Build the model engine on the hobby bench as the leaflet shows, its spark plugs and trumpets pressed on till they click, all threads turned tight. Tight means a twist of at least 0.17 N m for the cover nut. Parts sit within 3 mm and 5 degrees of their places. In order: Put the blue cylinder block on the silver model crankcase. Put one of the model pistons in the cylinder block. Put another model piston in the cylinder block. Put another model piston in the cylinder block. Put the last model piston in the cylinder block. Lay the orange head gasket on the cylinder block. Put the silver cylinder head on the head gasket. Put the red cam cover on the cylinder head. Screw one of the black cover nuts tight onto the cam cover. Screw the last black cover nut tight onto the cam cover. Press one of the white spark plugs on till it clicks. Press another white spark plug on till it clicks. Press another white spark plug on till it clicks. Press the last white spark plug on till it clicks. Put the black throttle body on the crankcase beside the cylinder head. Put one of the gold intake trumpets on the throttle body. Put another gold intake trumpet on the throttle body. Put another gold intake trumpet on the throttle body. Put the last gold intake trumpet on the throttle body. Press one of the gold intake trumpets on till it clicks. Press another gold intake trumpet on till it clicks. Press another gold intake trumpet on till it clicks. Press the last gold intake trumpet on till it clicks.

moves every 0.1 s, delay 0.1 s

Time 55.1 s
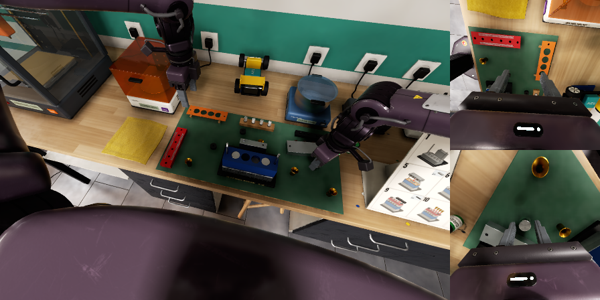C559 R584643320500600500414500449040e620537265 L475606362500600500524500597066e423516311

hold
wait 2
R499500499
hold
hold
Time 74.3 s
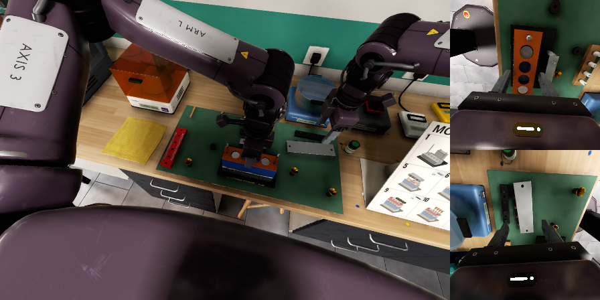C559 R582624337500600500489500401071e609524273 L523620317500600500525500597060e454521319

R499534498e503529509 L481463505500514500500
R499524499 L468468510500525500500
R498513500 L458479514499532500500
R498505499 L453491516499536500500
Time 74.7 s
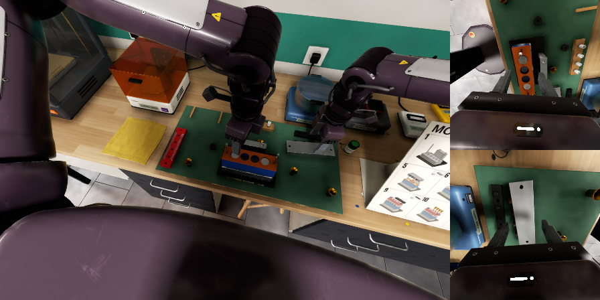C559 R582635337500600500489500401071e610533276 L510607321500600500556500583057e440513315

L452497516500538500500e462494487
L452499516501539500500e464494484
L452499516501539501500
L452499516500539501500
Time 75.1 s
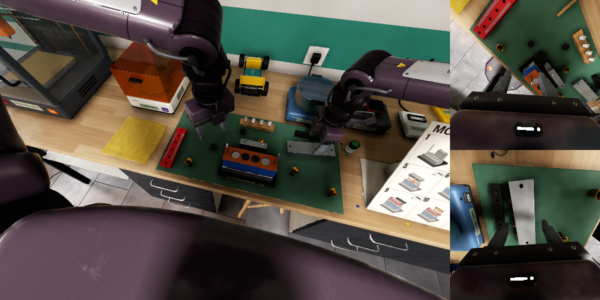C559 R582635336500600500489500401071e611533275 L490606329500600500593500538057e422510308

L454500516500538500500
L456500515500536500500
L464499512500530501500e478508490
L476499508501521501500e486509495
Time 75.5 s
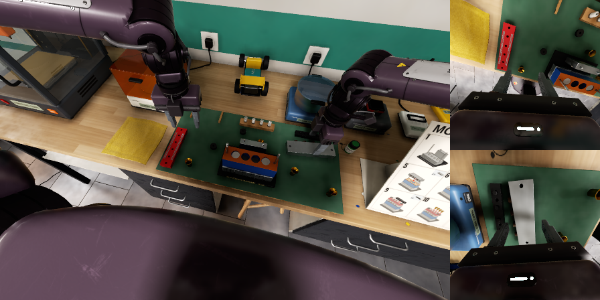C559 R582635336500600500489500401071e611533275 L471606335501600500599499486057e409513301

L487500504501512501500
L495499501
L499499499500501500500
hold
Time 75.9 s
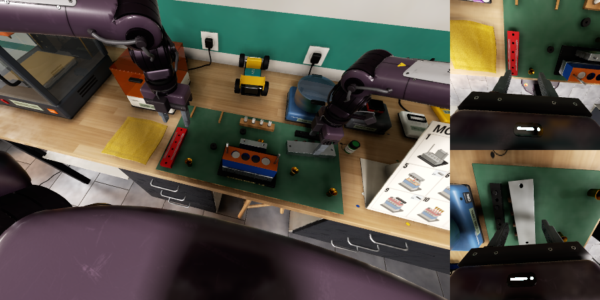C559 R582635336500600500489500401071e611533275 L468606337500600500597500476057e406514300

hold
R500504499
R500510500
R501514500
